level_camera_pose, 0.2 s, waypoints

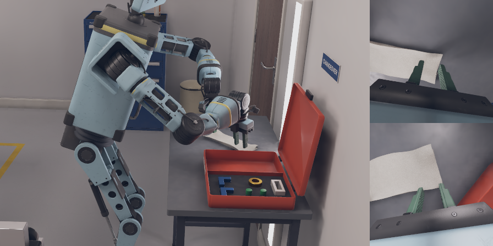R 275 843 1952, 14 98 13, 70 0 -72, 36. L 153 840 2103, 4 100 4, -69 -1 72, 36. Base. Camera 887, 1 36 93, 100 -4 0
R569711738514598513570500428036 L538710776504600504431499572036 B500500500

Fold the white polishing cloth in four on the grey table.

R569716738512599510570499429036 L536715774509599510431500572036
